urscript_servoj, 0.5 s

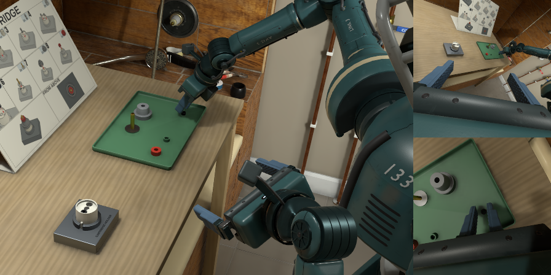R joints 19 105 -55 94 -100 32 46, 355 -650 31, 36 -28 -89, -61 -79 0, 20. L joints 42 20 -20 144 -113 88 36, 340 11 303, 36 -85 -39, -79 -50 35, 110. Torso joints 369. Base. Camera 495 687 870, -13 -81 -57, -99 9 9
servoj([0.3246, 1.8304, -0.9616, 1.6487, -1.7366, 0.5593, 0.7997]) # right
rq_move(208) # right
servoj([0.7389, 0.3505, -0.3535, 2.5095, -1.9804, 1.5391, 0.6208]) # left
rq_move(0) # left
set_torso([0.369])
set_base([0.000, 0.000, 0.0000])

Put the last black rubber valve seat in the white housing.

servoj([0.3167, 1.8169, -0.9670, 1.6463, -1.7778, 0.5482, 0.8328]) # right
rq_move(215) # right
set_base([0.000, 0.000, -0.0001])
